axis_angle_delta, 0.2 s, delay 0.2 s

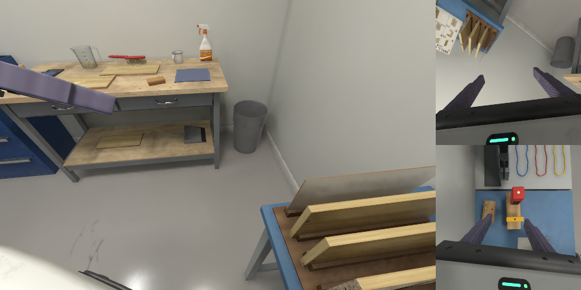R -94 -759 273, -35 -11 -93, -29 96 0, 84. L 321 286 361, 56 -63 -54, 46 77 -44, 128. Base. Camera 149 27 501, 70 24 -68, 33 -94 0

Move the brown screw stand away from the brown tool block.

right position: -0.1 0.1 0.0; rotation: -0.15 -0.98 0.15 0.1
left position: 0.0 -0.1 0.0; rotation: 0.61 0.63 -0.48 0.1
base: 0.0 0.0 3.5
